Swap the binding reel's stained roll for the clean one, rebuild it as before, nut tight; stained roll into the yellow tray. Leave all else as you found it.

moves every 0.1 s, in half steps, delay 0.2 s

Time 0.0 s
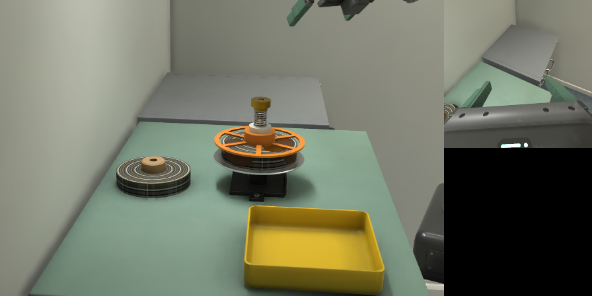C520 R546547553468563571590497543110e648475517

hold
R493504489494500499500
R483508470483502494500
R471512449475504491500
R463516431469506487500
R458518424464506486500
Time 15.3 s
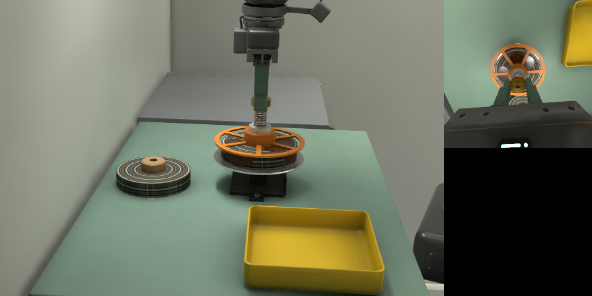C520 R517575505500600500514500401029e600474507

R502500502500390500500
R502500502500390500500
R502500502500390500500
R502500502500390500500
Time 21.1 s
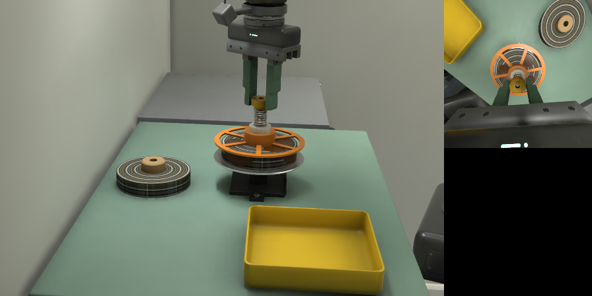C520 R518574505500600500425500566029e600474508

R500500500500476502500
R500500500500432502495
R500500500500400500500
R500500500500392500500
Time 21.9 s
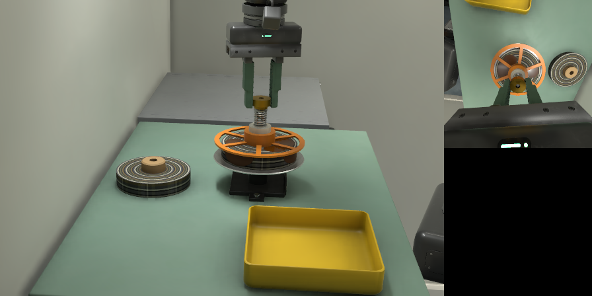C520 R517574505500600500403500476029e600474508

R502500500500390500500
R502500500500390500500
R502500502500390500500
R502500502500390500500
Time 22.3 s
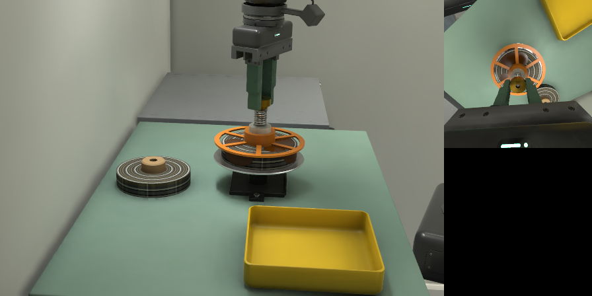C520 R517574505500600500453500412029e600474507

R502500502500392500500
R502500502500392500500
R502500502500390500500
R502500502500390500500
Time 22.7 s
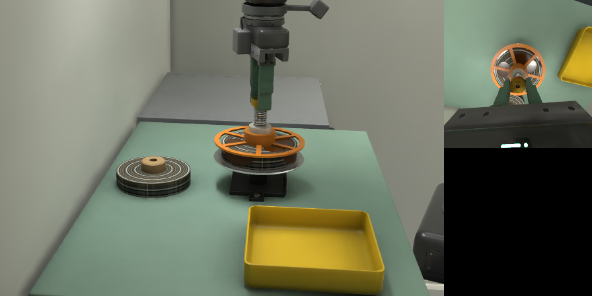C520 R517574505500600500534500406029e600474507

R502500502500390500500
R502500502500390500500
R502500502500390500500
R502500502500390500500
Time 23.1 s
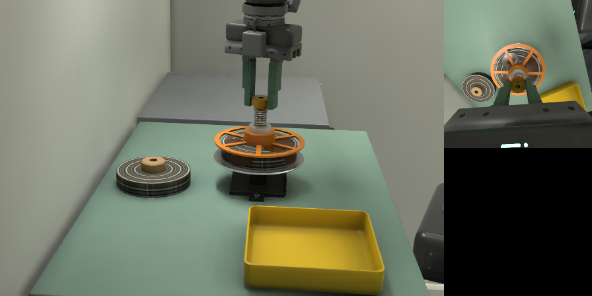C520 R517574505500600500593500463029e600474507

R500500502500390500500
R500500502500392500500
R500500502500392500500
R500500502500390500500
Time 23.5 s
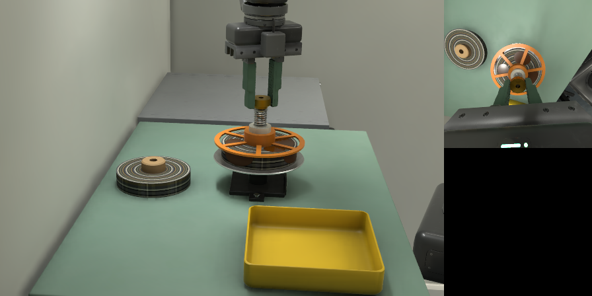C520 R518574505500600500590500544029e600474507

R500500502500390500500
R500500502500390500500
R500500502500416500500
R500500502500460500500
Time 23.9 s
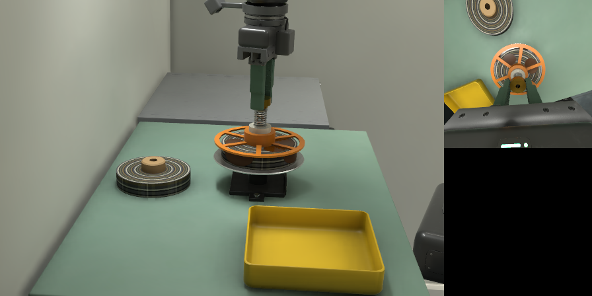C520 R518574505500600500528500596029e600474507

hold
hold
R500500502500500500510
hold
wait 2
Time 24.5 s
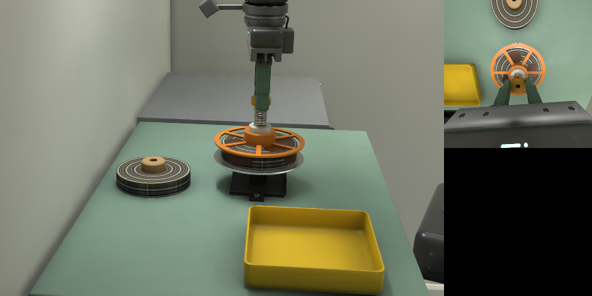C520 R518574505500600500500500600029e600474508

R500498500500508500500
R500498500500546500500
R502500500500588500500
R502500502500606500500
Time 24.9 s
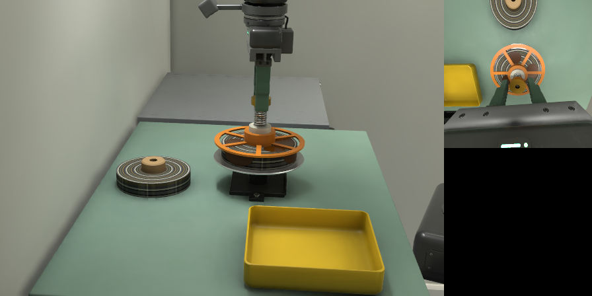C520 R517574505500600500507500600039e600474507

R502498502500610500500
R502498500500610500500
R502500500500610500500
R500500500500610500500
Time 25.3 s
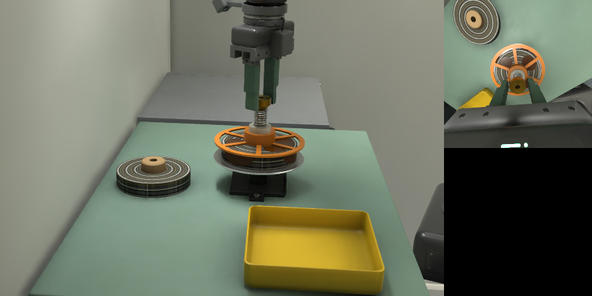C520 R517574505500600500569500572039e600474508

R500500502500608500500
R502500502500608500500
R502498502500610500500
R502498500500610500500
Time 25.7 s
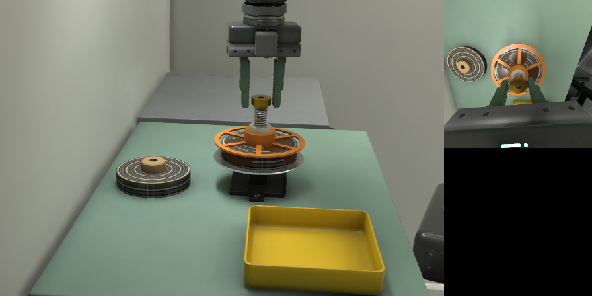C520 R517574505500600500600500497039e600474508

R500500500500610500500
R500500500500610500500
R502498502500608500500
R502498502500608500500
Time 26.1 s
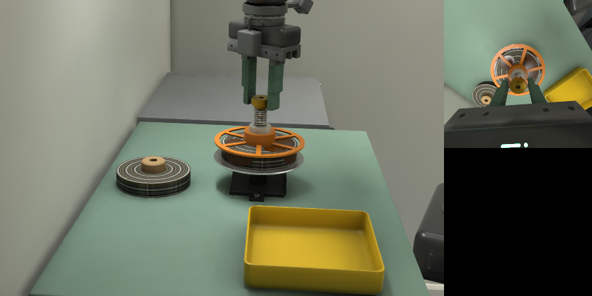C520 R517574505500600500565500424039e600474508

R502500500500610500500
R500500500500610500500
R500498500500610500500
R502498502500610500500
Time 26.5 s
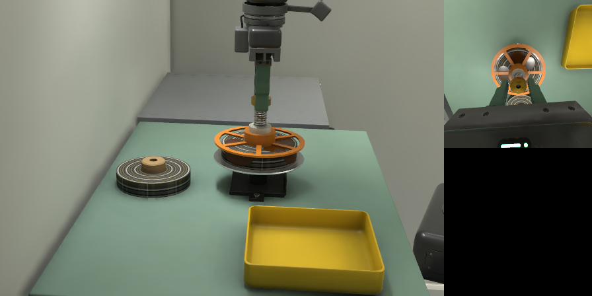C520 R518574505500600500487500401039e600474508

R502500502500608500500
R502500500500608500500
R500500500500610500500
R500498500500610500500
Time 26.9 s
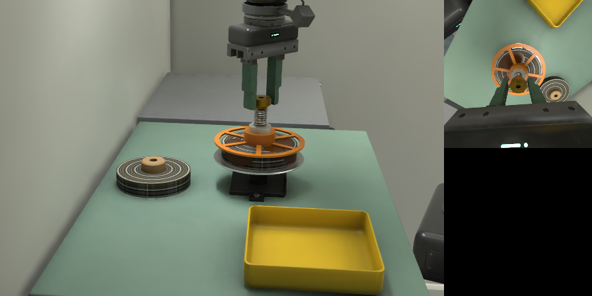C520 R518574505500600500412500452039e600474507

R502498502500610502500
R502500502500610502500
R502500500500602500500
R500498500500562500500
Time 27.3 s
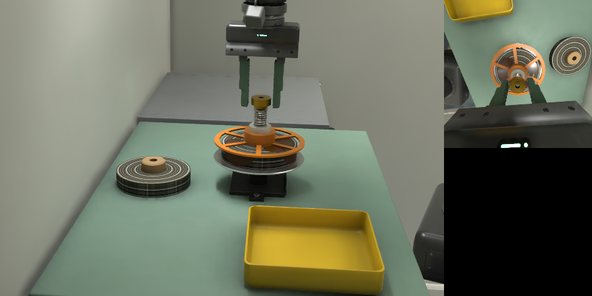C520 R518574505500600500406500533039e600474508

R500498500500520500500
hold
hold
R502500502500500500486
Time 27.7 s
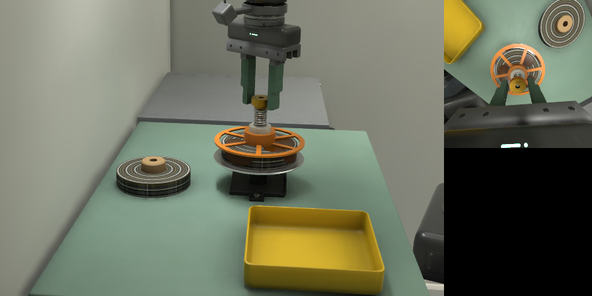C520 R517574505500600500425500566039e600474507

hold
hold
hold
hold
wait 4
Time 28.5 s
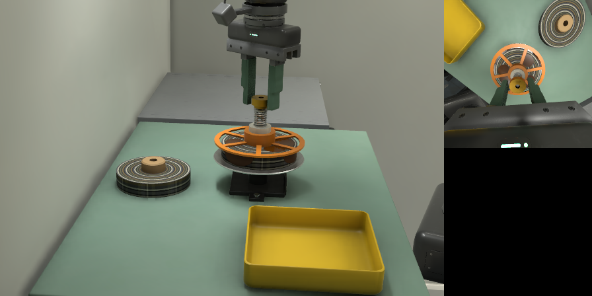C520 R518574505500600500425500566030e600474507

R500498500500500502495
R500498500500476502500
R500498500500432500500
R500498500500400500500
R500498500498390500500
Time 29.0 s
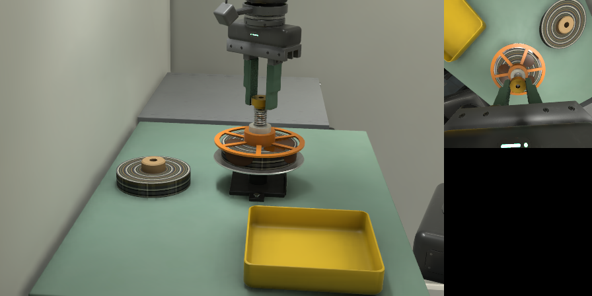C520 R518574505500600500416500554029e600474507

R500498500498390500500
R502498500500392500500
R502498500500392500500
R502498500498390500500
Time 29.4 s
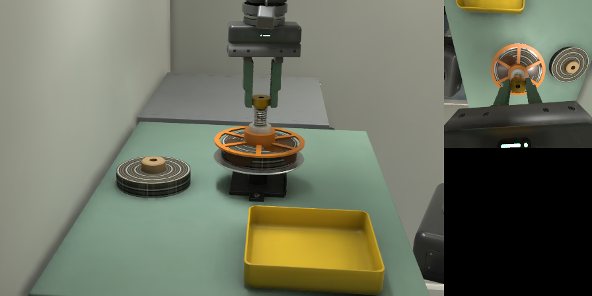C520 R517574505500600500403500475029e600474507

R502498500500390500500
R502498502500390500500
R502498502500390500500
R502498502500390500500
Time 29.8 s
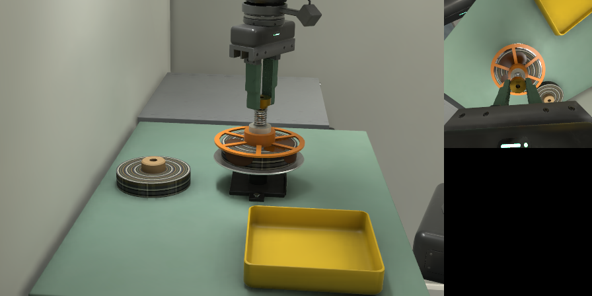C520 R517574505500600500453500412029e600474508

R502498502500390500500
R502498502500390500500
R502498502500392500500
R502498502500392500500
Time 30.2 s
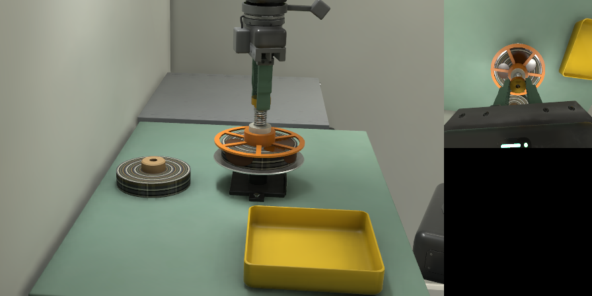C520 R517574505500600500525500403029e600474507

R502498502500390500500
R502498502500390500500
R502498502500390500500
R502498502500390500500
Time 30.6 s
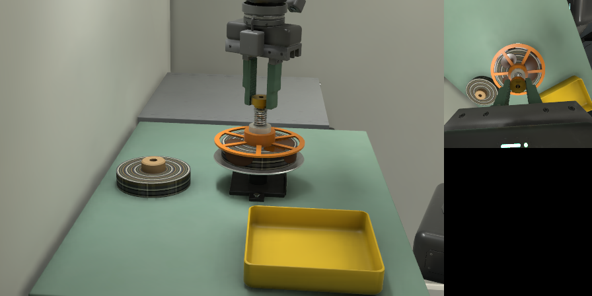C520 R517574505500600500593500462029e600474507

R500498502500390500500
R500498502500390500500
R500498502500390500500
R500498502500390500500
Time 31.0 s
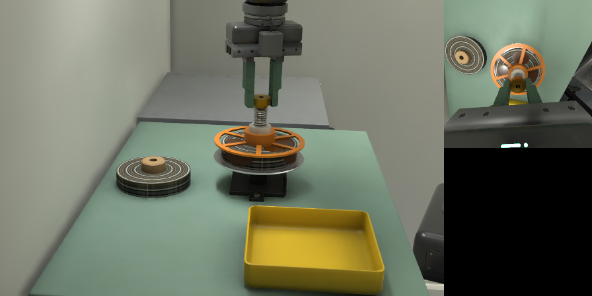C520 R518574505500600500590500544029e600474507

R500498502500392500500
R500498502500392500500
R500498502500414500500
R500498502500458500500
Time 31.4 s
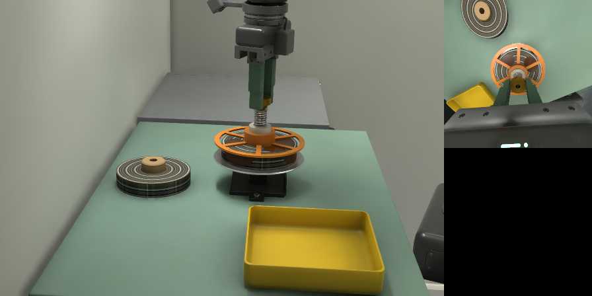C520 R518574505500600500538500593029e600474508

hold
hold
R500498502500502500510
hold
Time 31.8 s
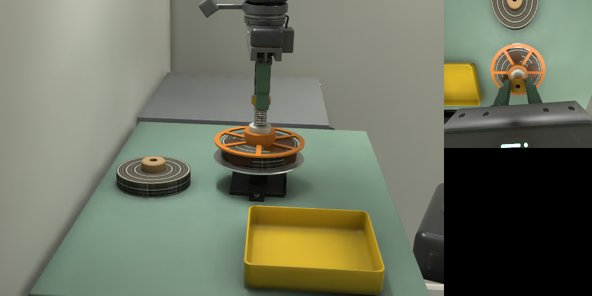C520 R518574505500600500500500600029e600474508

hold
hold
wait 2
R502500500500508500500
R502500500500546500500
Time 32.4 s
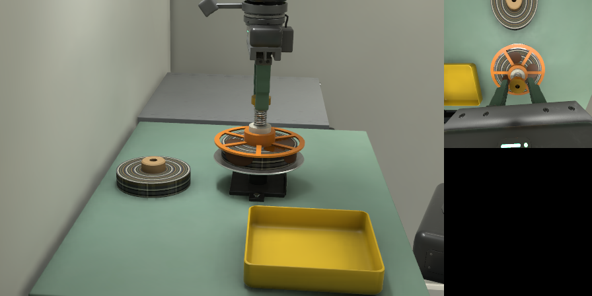C520 R517574505500600500500500600039e600474508

R502500500500588500500
R500500502500606500500
R500500502500608500500
R502498500500610500500
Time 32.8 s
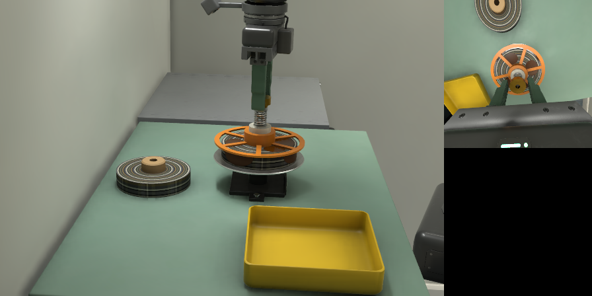C520 R518574505500600500534500594039e600474508

R502498500500610500500
R502500502500610500500
R500500502500610500500
R500498500500608500500
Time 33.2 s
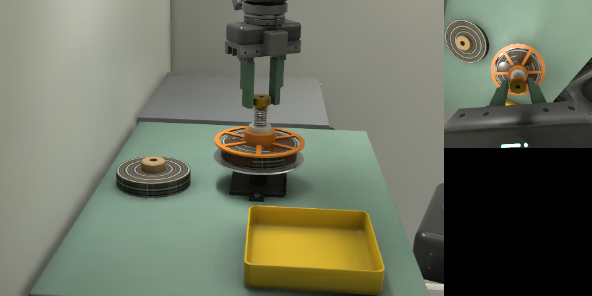C520 R517574505500600500596500528039e600474508

R502498500500608500500
R502500500500610500500
R502500502500610500500
R502498502500610500500
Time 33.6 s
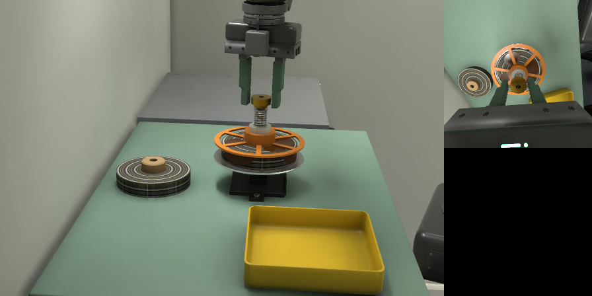C520 R517574505500600500590500457039e600474508

R502498500500610500500
R500500500500608500500
R500500500500608500500
R500498502500610500500
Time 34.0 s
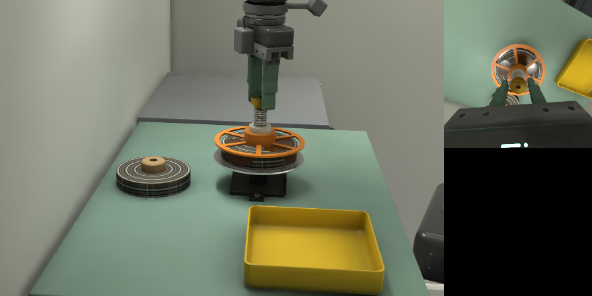C520 R518574505500600500528500404039e600474508

R502498502500610500500
R502500500500610500500
R502500500498610500500
R500500500498608500500
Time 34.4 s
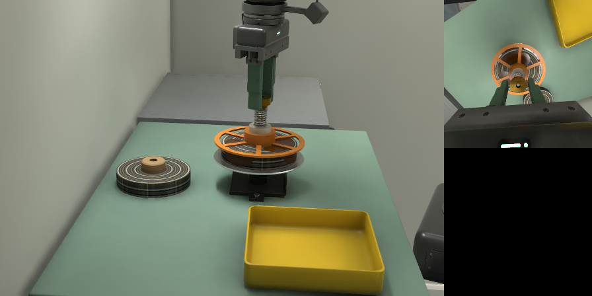C520 R517574505500600500439500421039e600474507

R500498502500608500500
R502498502500610500500
R502500500500610500500
R502500500500610500500
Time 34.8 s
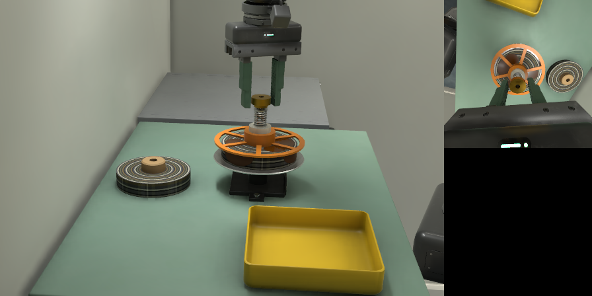C520 R517574505500600500402500481039e600474508

R500498500500602500500
R502498502500562500500
R502500502500522500500
hold
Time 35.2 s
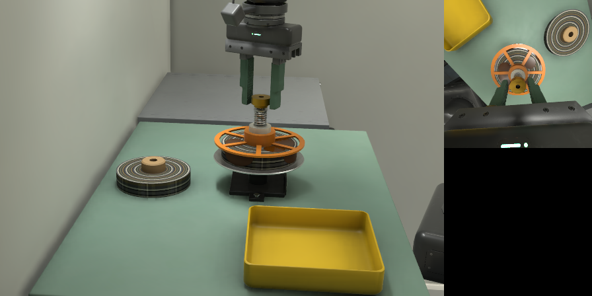C520 R517574505500600500419500559039e600474508

hold
R500498500500498500486
hold
hold
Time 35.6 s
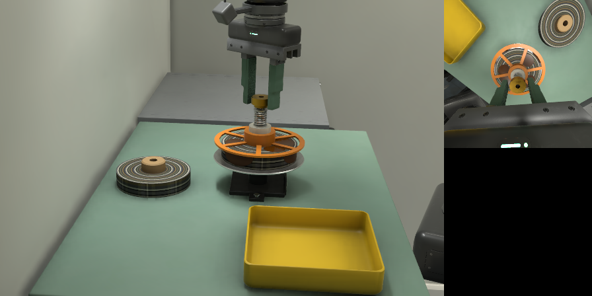C520 R518574505500600500425500567039e600474508

hold
hold
hold
R500500502500492500500
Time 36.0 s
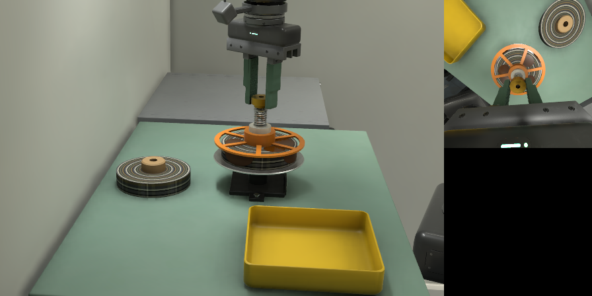C520 R517574505500600500425500566029e600474508

R500500502500454500495
R500500502500414502500
R502500502500394502500
R502500502500390500500
